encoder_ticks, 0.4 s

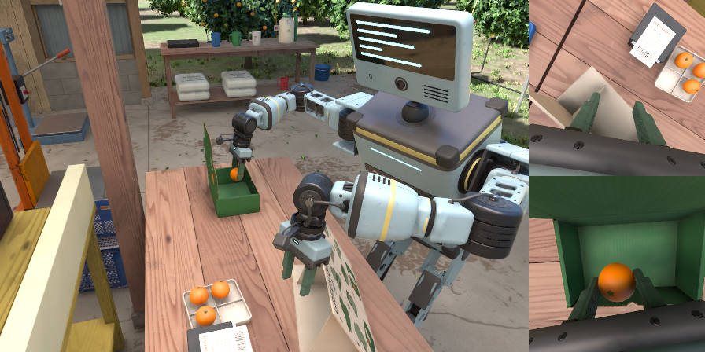R joints 112 104 -94 115 83 -74 23, 349 -558 128, 17 -4 -98, -18 -98 0, 49. L joints 128 22 -95 76 93 -87 54, 613 119 251, 17 1 -99, 1 -100 -1, 50. Torso joints 417. Base. Camera 1011 561 835, -51 -71 -48, -82 58 0
3326,3230,978,3360,2998,1205,2308,49,3505,2294,966,2911,3107,1055,2665,50,417,0,0,2048

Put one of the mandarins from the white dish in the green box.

3277,3209,937,3186,3018,1305,2263,47,3505,2294,966,2910,3107,1055,2664,50,417,0,0,2048
